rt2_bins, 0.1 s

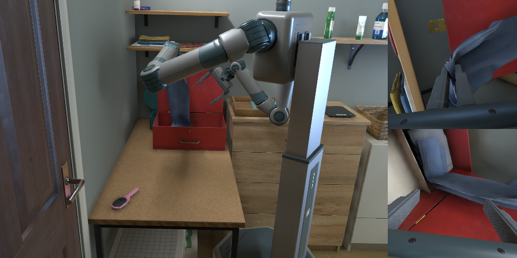R 508 -101 1081, 74 6 -67, 67 6 74, 128. L 692 -51 1239, 51 -75 -41, -23 34 -91, 12. Base. Camera -532 1492 1548, 54 -77 -34, -81 -58 2

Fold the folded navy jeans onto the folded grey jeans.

0 128 128 128 128 128 128 1 129 127 126 128 128 128 249 128 128 128
